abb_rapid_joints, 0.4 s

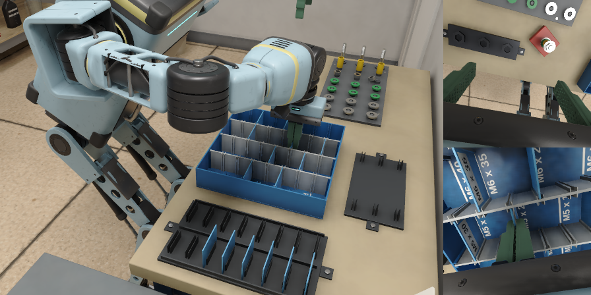R joints 128 29 -102 104 -86 81 -16, 490 -104 49, 0 0 -100, -100 1 0, 1. L joints 150 56 -92 115 -65 103 -118, 419 260 245, -1 0 -100, 0 -100 0, 110. Torso joints 359. Base. Camera 605 -908 631, -27 75 -60, 94 34 0
T_ROB_R: MoveAbsJ [127.9,28.8,-101.5,103.6,-85.6,80.8,-15.8], vmax, fine, tool0;
T_ROB_R: g_MoveTo 0.7;
T_ROB_L: MoveAbsJ [149.8,55.7,-92.0,115.4,-64.9,103.0,-117.6], vmax, fine, tool0;
T_ROB_L: g_MoveTo 110.0;
Set_torso [359.3];
Set_base [0.0,0.0,0.0];

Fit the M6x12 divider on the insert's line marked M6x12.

T_ROB_R: MoveAbsJ [128.0,28.7,-101.4,103.2,-85.0,81.3,-16.0], vmax, fine, tool0;
T_ROB_R: g_MoveTo 21.6;
Set_base [0.1,0.0,0.0];
